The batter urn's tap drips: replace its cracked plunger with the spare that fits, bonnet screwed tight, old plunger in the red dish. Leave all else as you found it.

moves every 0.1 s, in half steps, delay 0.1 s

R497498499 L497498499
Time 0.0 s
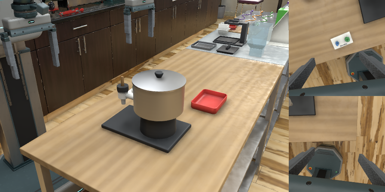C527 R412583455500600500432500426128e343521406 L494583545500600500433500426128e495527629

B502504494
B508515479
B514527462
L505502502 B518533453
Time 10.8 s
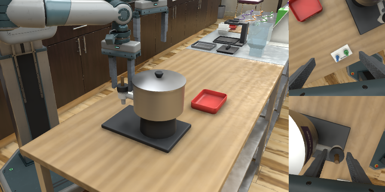C527 R479608473500600500415500552056e399533444 L505583527500600500422500437128e519526610

R497498500502640499500
R497498500500640500500
R496498501500640500500
R496498501500640500500
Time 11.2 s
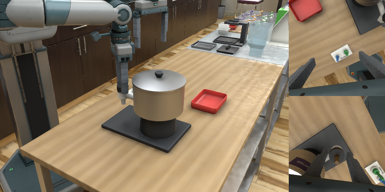C527 R479608473500600500481500598056e399532444 L505583527500600500422500437128e519526610

R496498501500640500500
R497498500500640500500e503490505
R498498501500640500500
R498498501500640500500
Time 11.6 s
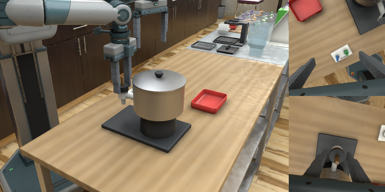C527 R479608473500600500560500580056e399531444 L505583527500600500422500437128e519527610

R497498502500640500500
R496498501500640500500
R496498501500640500500
R497500500500640500500
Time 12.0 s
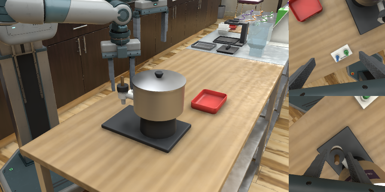C527 R479608473500600500599500510056e399529444 L505583527500600500422500437128e519527610

R497500500500632500500
R497500500500618500500
R497498500500580500500
hold
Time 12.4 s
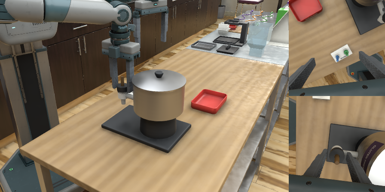C527 R479609473500600500579500439056e399528445 L505583527500600500422500437128e519527610

R497496502500514500500
R497498502500502500460
R496498501500500500460
R497498500500500500460
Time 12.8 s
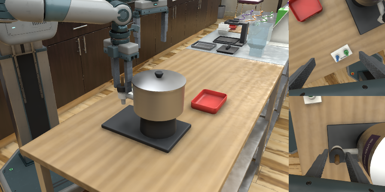C527 R479609473500600500572500431041e399528445 L505583527500600500422500437128e519527610

R496498501500500500490
R496498501500494500490
R496498501500462500490
R496498501500424500500
R496498501500390500500
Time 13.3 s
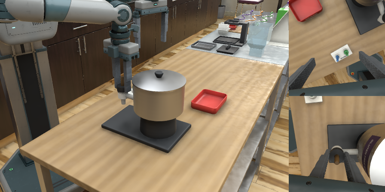C527 R479609473500600500576500435041e399528445 L505583527500600500422500437128e519527610

R496498501500372500500
R496498501500364500500
R496498501500362500500
R496498501500360500500
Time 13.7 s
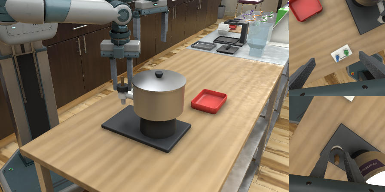C527 R479609473500600500600500499041e399529445 L505583527500600500422500437128e519527610

R497498500500360500500
R497498500500360500500
R497498500500360500500
R497498500500360500500
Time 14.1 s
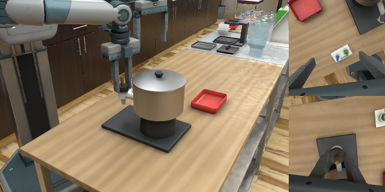C527 R479608473500600500568500573041e399531444 L505583527500600500422500437128e519527610

R498498501500358500500
R498498501500360500500
R498498501500360500500
R497498502499360498500
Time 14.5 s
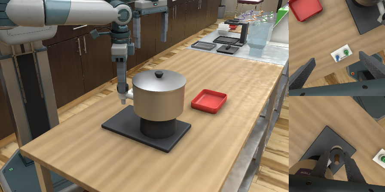C527 R479608473500600500492500600041e399532444 L505583527500600500422500437128e519527610

R497498502499358498500
R497498502500358500500
R497498502500360500500
R497498502500360500500
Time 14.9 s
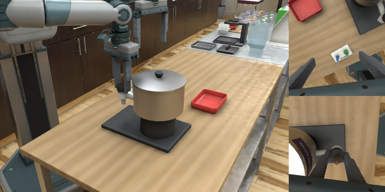C527 R479608473500600500421500561041e399533444 L505583527499600500422500437128e519527610

R497498502502360499500
R497498502502360499500
R497498502502360499500
R497496502502360499500
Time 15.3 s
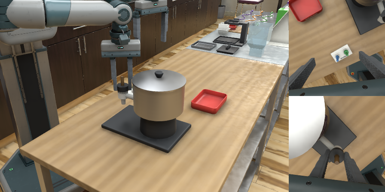C527 R479608473500600500401500483041e399534444 L505583527500600500422500437128e519527610

R497496502502358499500
R497496502502358499500
R497494502502360499500
R497494502502368499500
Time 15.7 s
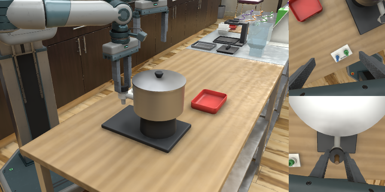C527 R479608473500600500446500416041e399534444 L505583527500600500422500437128e519527610

R497494502500382500500
R496494501500420500500
R496494501500458500500
hold
